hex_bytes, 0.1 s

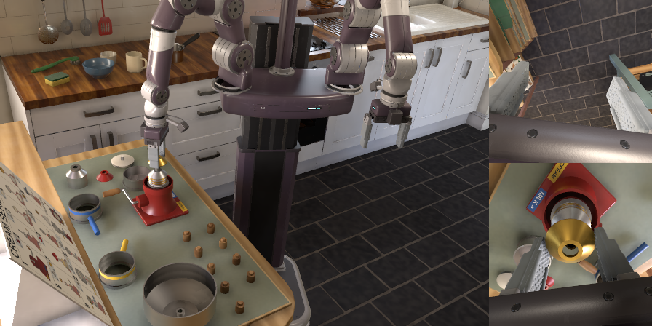R -217 810 1288, 0 100 0, -13 0 -99, 55. L 425 649 1179, 0 100 0, 99 0 12, 94. Base. Camera 1012, 3 53 85, 100 -6 0

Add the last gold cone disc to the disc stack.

7FE8068698008008008477FA7F9801800800800000800800800
